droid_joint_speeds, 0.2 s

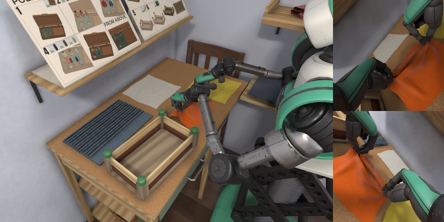R joints 8 40 -15 120 27 -67 18, 479 -222 868, 9 -2 -100, 97 22 9, 0, tips 15 37 125, 24 47 125, 6 50 126, -10 43 56, -22 42 51. L joints 37 12 -50 97 13 -71 26, 511 -55 867, 10 -1 -99, -88 46 -10, 0, tips 16 -45 124, 23 -58 124, 6 -53 125, -10 -43 56, -22 -42 51. Torso joints 286. Base. Camera 177 732 1585, 35 -67 -65, -89 -46 0

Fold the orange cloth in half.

[-0.03, 0.01, 0.02, 0.05, -0.04, 0.02, 0.02, 1.00, 0.000, 0.000, 0.000, 0.000, 0.000, 0.000, 0.000, 0.000, 0.000, 0.000, 0.000, 0.000, 0.000, 0.000, 0.000, -0.01, 0.01, 0.00, 0.05, -0.05, 0.01, 0.02, 1.00, 0.000, 0.000, 0.000, 0.000, 0.000, 0.000, 0.000, 0.000, 0.000, 0.000, 0.000, 0.000, 0.000, 0.000, 0.000, 0.000, 0.000, 0.000, 0.00]
